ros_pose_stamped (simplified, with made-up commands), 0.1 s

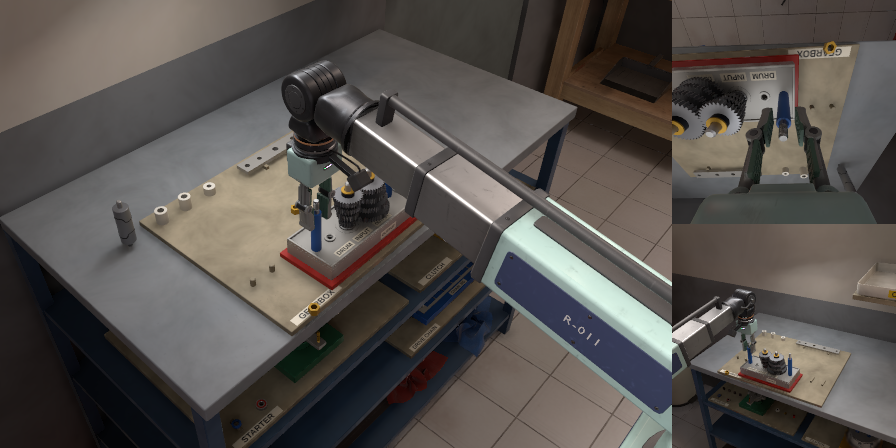R 698 -40 129, 0 0 -100, -2 100 0, 28. Base. Camera 125 540 826, 50 -56 -66, -73 -68 1
pose: {position: {x: 0.6976, y: -0.0403, z: 0.1285}, orientation: {x: -0.010, y: 1.000, z: 0.001, w: 0.001}}
gripper: {position: 0.0280}
base: {forward: 0.0000, left: 0.0000, turn_left: 0.000}

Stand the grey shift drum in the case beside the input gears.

pose: {position: {x: 0.6988, y: -0.0396, z: 0.1504}, orientation: {x: -0.010, y: 1.000, z: 0.002, w: 0.001}}
base: {forward: -0.0002, left: 0.0000, turn_left: 0.000}
